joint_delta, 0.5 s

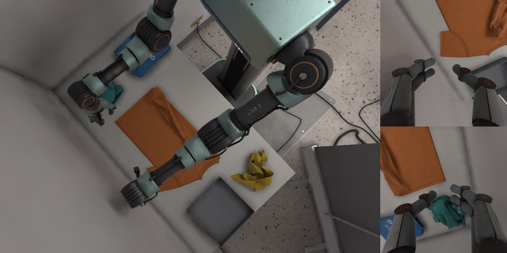R joints 35 -10 62 -1 -93 15, 621 -131 216, 7 13 -99, 98 -18 4, 26, tips 0 -23 146, 12 21 147, -12 21 147. L joints 47 -2 45 -2 -89 -25, 660 207 223, 3 1 -100, -89 45 -2, 34, tips 0 26 145, 12 -25 146, -12 -25 147. Torso joints 930. Base. Camera 443 212 1322, -7 -8 -99, -79 61 0

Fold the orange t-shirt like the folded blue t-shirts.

R501500504500495500499t500499500i500500500m500500500 L502499499500498501500t500500500i500500500m500500500 T481 B500500500
